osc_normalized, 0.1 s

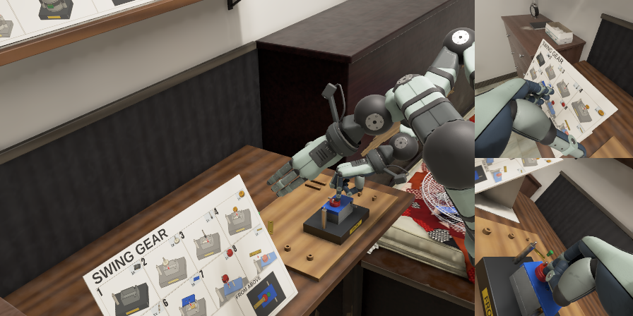R 468 -66 103, 29 26 -92, 83 42 38, 0, tips 18 37 68, 14 42 105, 5 37 63, -8 34 56. L 451 234 343, 65 -37 -66, -30 -93 23, 81, tips 13 10 103, 18 -89 104, 3 -89 105, -11 -90 102. Base. Camera 17 1098 882, 48 -75 -47, -86 -51 -7

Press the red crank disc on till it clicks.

[0.008, -0.001, 0.022, -0.052, 0.069, 0.000, 1.00, 0.000, 0.000, 0.000, 0.000, 0.000, 0.000, 0.000, 0.000, 0.000, 0.000, 0.000, 0.000, 0.008, 0.000, -0.003, 0.000, 0.000, 0.000, -1.00, 0.000, 0.000, 0.000, 0.000, 0.000, 0.000, 0.000, 0.000, 0.000, 0.000, 0.000, 0.000, 0.000, 0.000, 0.000]
